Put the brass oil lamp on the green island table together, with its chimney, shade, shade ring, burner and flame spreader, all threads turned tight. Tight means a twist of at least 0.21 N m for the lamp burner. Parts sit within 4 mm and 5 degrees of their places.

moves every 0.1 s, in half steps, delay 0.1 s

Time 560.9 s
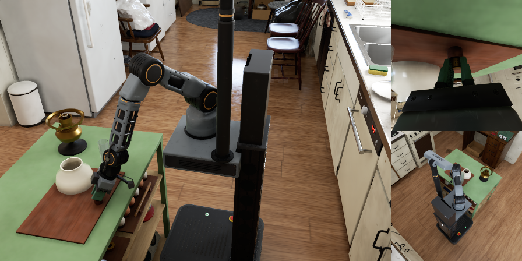C533 R400744508452587487527500404018e456627541

hold
R500500500500500500492
hold
R500496500
R501474502
R503446505
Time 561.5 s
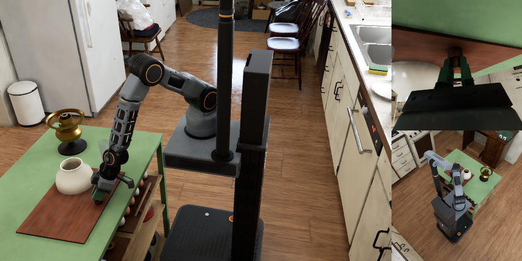C533 R400744507452587487527500404017e456627542

R508420515
R513408525
R517398532500498500500
R520396537
R521394542500498500500
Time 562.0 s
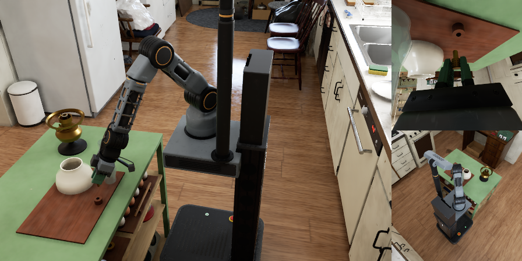C533 R402723512452587486528500404017e466613551

R518394543
R513396548
R503402557501502498500
R485416571501508498500
R466434584502512499500
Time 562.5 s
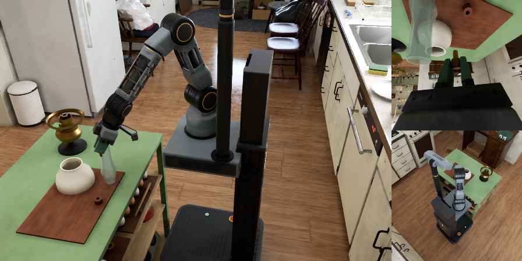C533 R406696524452587485528499404017e484600568

R446460592502518501500
R433480595500520500500
R425500594500520500500
R423510594502520501500
R424514592502520501500
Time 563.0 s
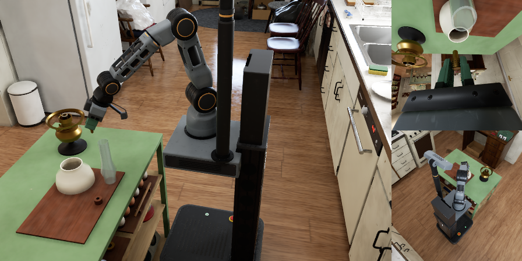C533 R393687547451587492514499401017e485599575

R422514591502518501500
R422514591502516501500
R421514593502514501500
R422514591499514502500
R422514591499514502500
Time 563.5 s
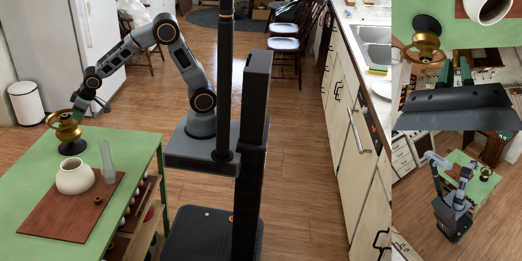C533 R373690570451587500500500400017e470604578

R424516592502512501500
R424516592502510501500
R427514588500510500500
R433514582499508502500
R453514563501506502500
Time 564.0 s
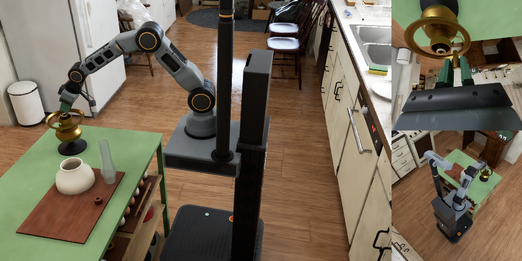C533 R353694593451587505490500401017e454614585

R476516545502506501500
R493510523
hold
hold
hold
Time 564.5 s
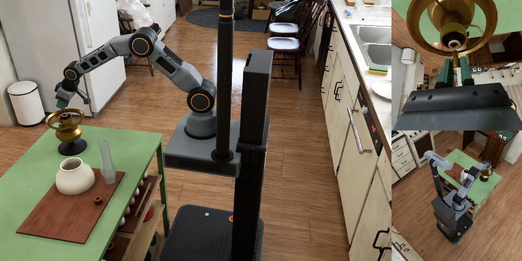C533 R347696603451587507486500401017e448620589

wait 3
R499512502
R499526502
R499532502
R500528500
R500526500
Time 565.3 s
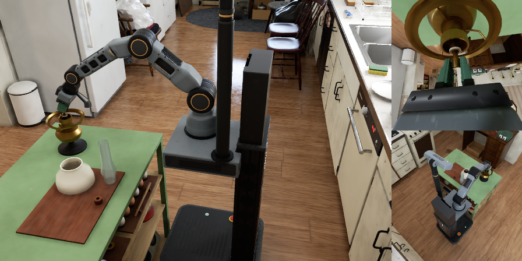C533 R347701604451587507486500401017e447621590

R500526500
R500516500
hold
hold
R502502501500500500515
hold
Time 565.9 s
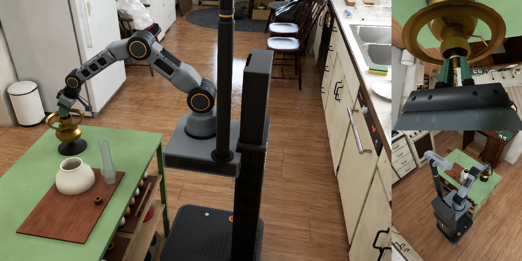C533 R346705604451587507486500401017e445623590

hold
R500502500
hold
hold
hold
hold
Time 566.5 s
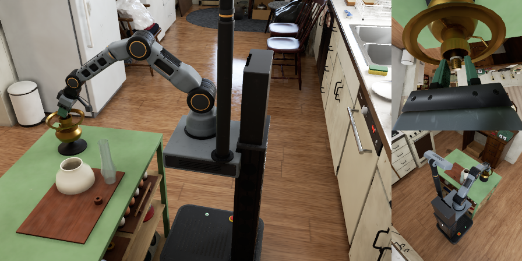C533 R347706604451587507486500401032e445623590

R509476492496504501500
R516456482490510499540
R521456467483518501540
R519476458477526501540
R519490453475530501540
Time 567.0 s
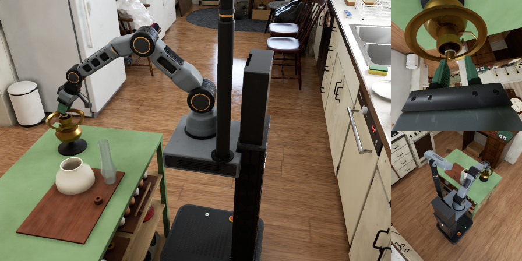C533 R350698599451587504477491403038e449619588

R519496453473530500540
R517500453473530500540
R517502453473530498533
R516500455475528499500
R516500455475528499500
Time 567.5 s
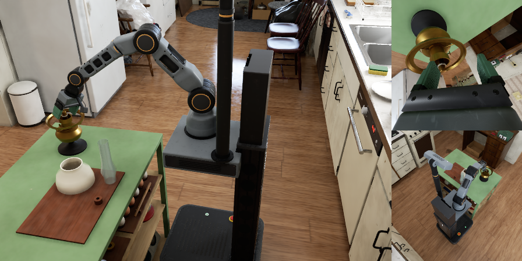C533 R354698586451587496452469418083e453615585

R516500455473530498500
R516500455474530496500
R518500455474530496500
R518500455474530496500
R517500453474530496500
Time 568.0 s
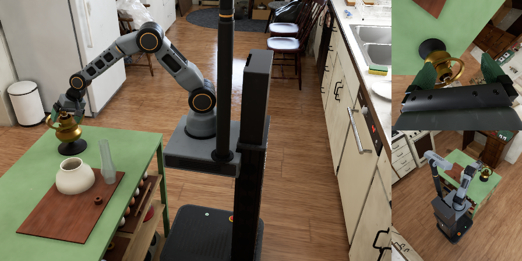C533 R359698575451586489432454443094e456613581

R516498455474528496500
R516500455475528494500
R516500455475530494500
R516498455475530494500
R518498455475530492500
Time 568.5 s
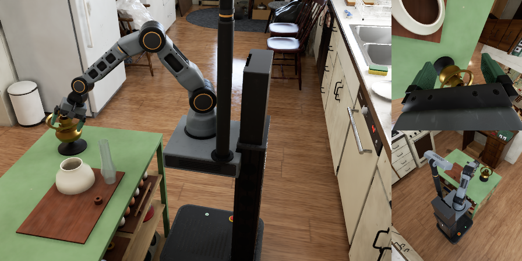C533 R363698562451585482418448476094e459611578

R518498455475528492500
R518500455475528492500
R515498457475530492500
R515498457475530492500
R516502461476530490500
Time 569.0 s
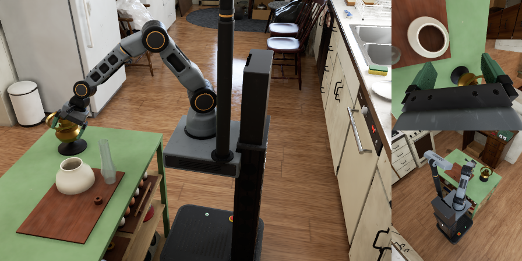C533 R367697551451584476413452511094e461609575

R515506465478528489500
R513512473478530489500
R513516477479530487500
R512520483479530487500
R510522488481530486500
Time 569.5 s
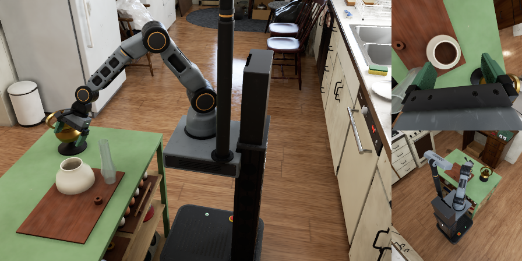C533 R371700543453584472416467543094e462609572

R509528492481532486500
R507530496481532486500
R506532500484532485500
R506534502484532485500
R504536499485532487500
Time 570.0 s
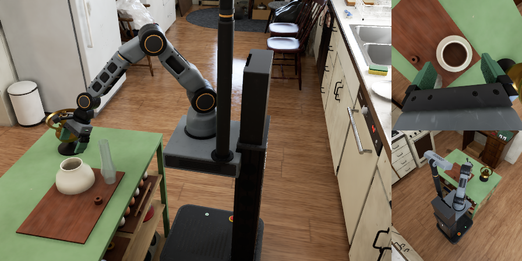C533 R373708541456585472429486569094e459611571

R502540499487530488500
R495540494490522491500
R492538493494514494500
R493524496497506497500
hold
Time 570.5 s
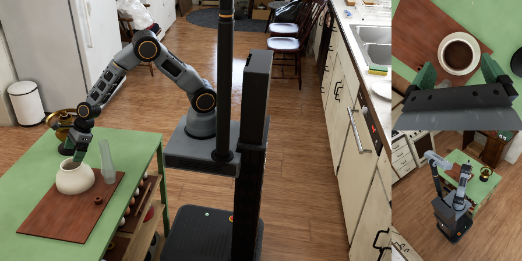C533 R372718540458586472445499583094e453616569

R500500500
hold
hold
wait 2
R491514495
R480528492
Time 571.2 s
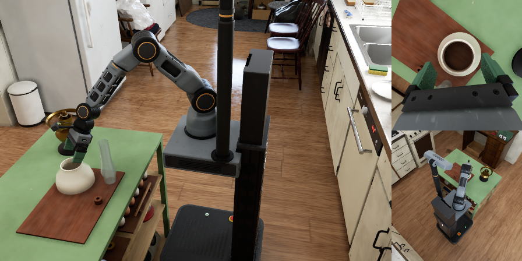C533 R372718540458586472444500583094e453617569

R476538489
R481536488
R485530489
R486524491
R493516496
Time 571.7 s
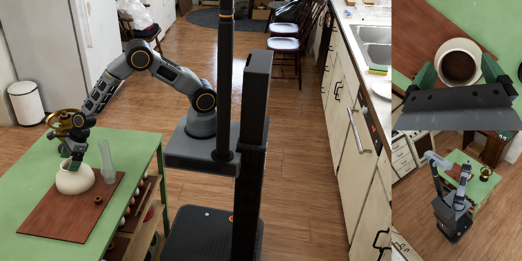C533 R367727537458586472444500583094e446624567

hold
hold
R500500500500500500491
hold
hold
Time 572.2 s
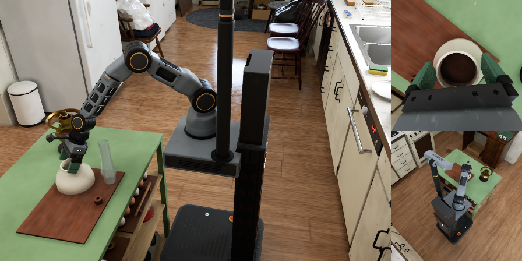C533 R366728537458586472444500583094e445625566

R500500500500500500491
hold
hold
R500500500500500500491
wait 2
R499470504
R497436510500502500500
R491406522499506502500
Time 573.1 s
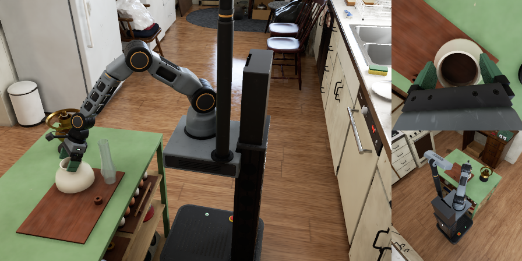C533 R366725537458586472444500583088e446624566

R488394534500508500500
R484388539500508500500
R486388540500508500500
R486390538499508502500
R484390539499508502500
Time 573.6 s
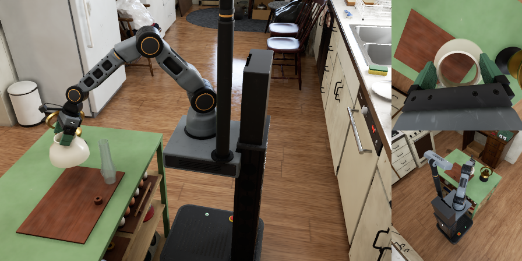C533 R363698546456586475450500587088e456613572

R483390541500508500500
R483394549500510500500
R478410564500514500500
R470430583499518502500
R466458598499520502500
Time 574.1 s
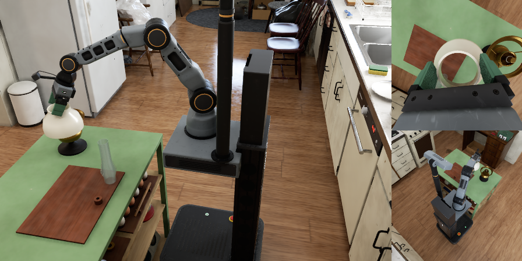C533 R359672560454586479459500591088e463608577

R463484606500520500500
R462502610500520500500
R462510610500520500500
R466516605502520501500
R470520597502518501500
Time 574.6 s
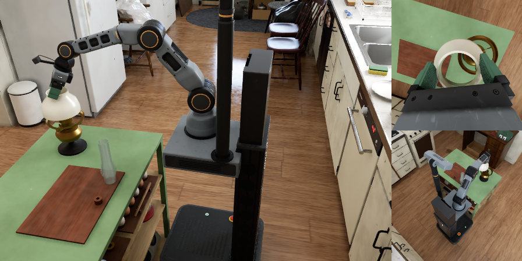C533 R349670588451586488476500597088e457612585

R475520576500514500500
R481514555499510502500
R492506527
R499500510500502500500
hold
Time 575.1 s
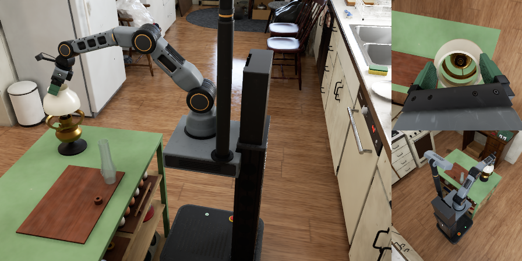C533 R344674603450586492485500599088e451617591

hold
hold
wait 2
R501518498
R501538498
R501554498
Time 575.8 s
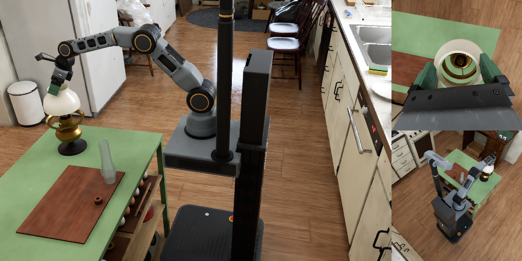C533 R344675603450586493485500599088e451618591

R502554501
R502544501
R502532501
R502526501
R502520501
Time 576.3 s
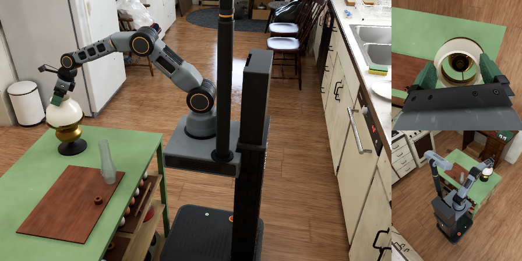C533 R344688603450586492486500599088e449620592

R500510500
hold
hold
R500502500500500500510
hold
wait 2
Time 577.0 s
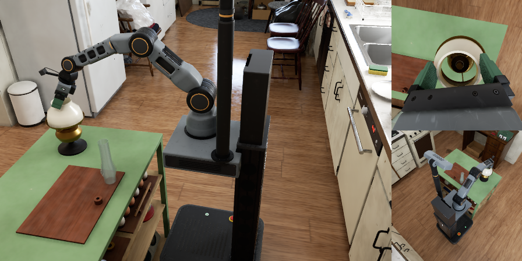C533 R344691603450586493486500599088e448621592

hold
hold
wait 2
R506472500
R518446495500500500491
R538434478500496500500
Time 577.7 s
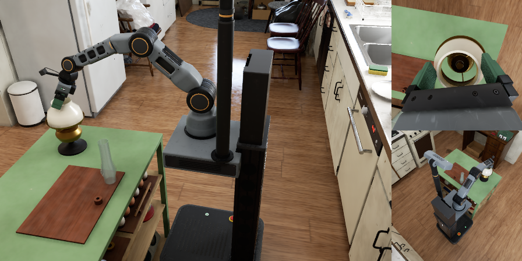C533 R344689603450586493486500599094e449620592

R555444458498492499500
R567460439498488499500
R576472429499484502491
R580482422499482502500
R581486420499482504494
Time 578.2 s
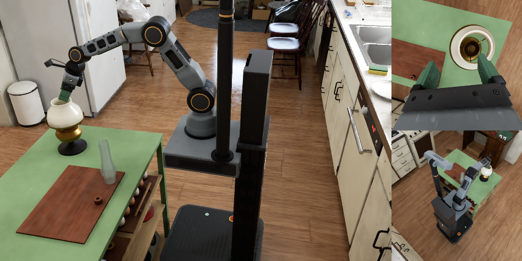C533 R359676591450586488478500597076e464608587

R579492420499482504500
R579496420499482502500
R581502420499480502500
R581508420499478502500
R582520423500478500500
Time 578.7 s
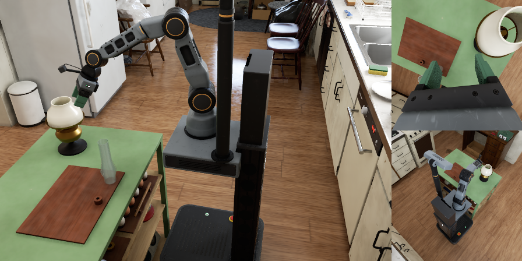C533 R380674570449584480462499593070e482599581

R583532427501478498500
R581544433502478494500
R581552439502480492500
R575556446503480490500
R565556451502482492500
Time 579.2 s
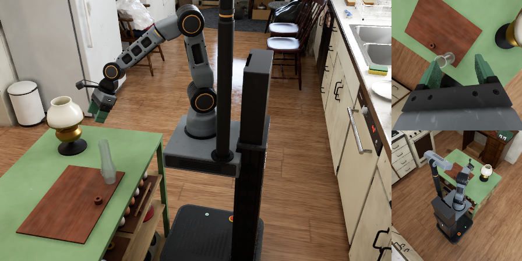C533 R401683552456585472445499584070e494597580

R539552462502486494500
R514544475
R502526488
hold
hold
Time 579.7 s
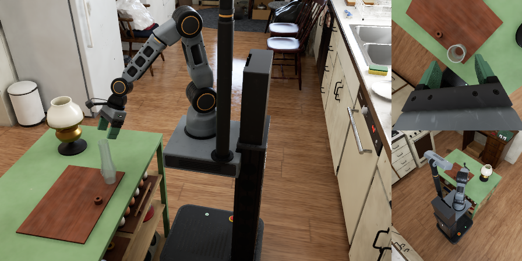C533 R410695543462588470438500578070e491598578

hold
hold
hold
hold
R491522495
R483542488500498500493
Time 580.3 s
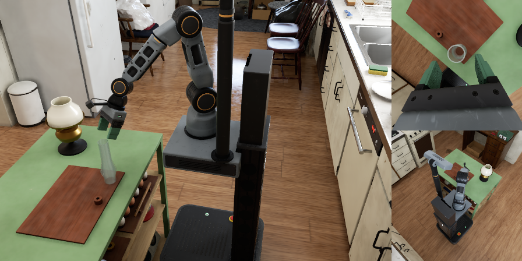C533 R410695543462587470438500578070e491598578

R476556484
R476554482
R482546484
R485536487500500500491
R492522493
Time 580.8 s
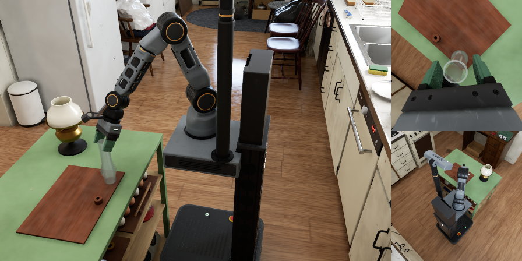C533 R404709539463588469437500578059e477601573

R495510496500500500491
hold
R500502500500500500491
hold
R500500500500500500491
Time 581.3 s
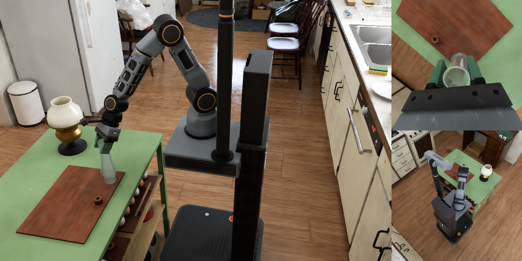C533 R403711538463588469437500578042e474603571

hold
hold
R497472503
R491440508500502500500
R484412518500506500500
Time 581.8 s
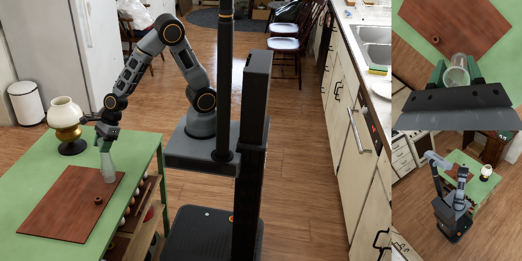C533 R403707539463588469437500578042e475602572

R477402526500508500500
R470396530500508500500
R469394532500508500500
R469394532500510500500
R470394530499510502500
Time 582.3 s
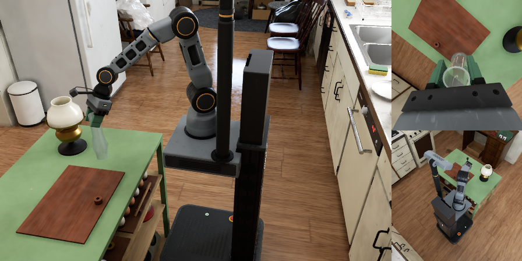C533 R396681546461588472442501582042e487598577

R470396530499508502500
R467396532500508500500
R461402538500510500500
R454410547502512501500
R447422557500514500500
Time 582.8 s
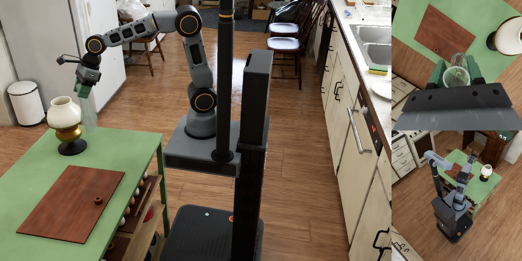C533 R388654555459588475450500586042e491597580

R438436567500516500500
R431454575499516502500
R427470580501516502500
R424484583501518502500
R422494583500518500500
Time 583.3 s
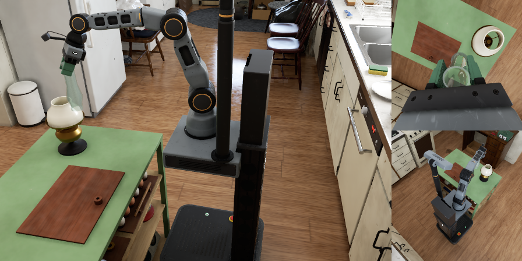C533 R371641574456588482462500593042e479600582

R422500585500516500500
R424502585499514502500
R427506580501514502500
R433510574502512501500
R447512557500510500500
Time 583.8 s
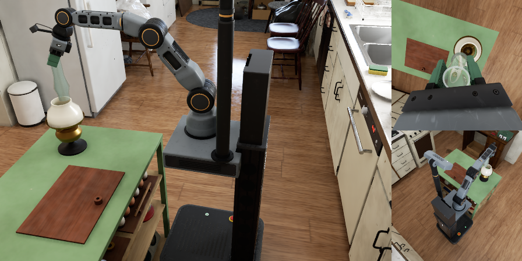C533 R351641595454588488475500597042e459611588

R462512541499506502500
R481506521
hold
hold
R500498500
hold
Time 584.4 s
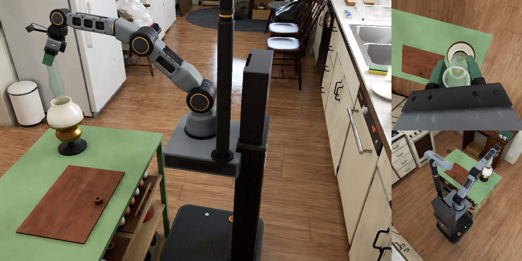C533 R344644603453588490479500598042e449620592

hold
hold
R502524499
R502554499
R502578499
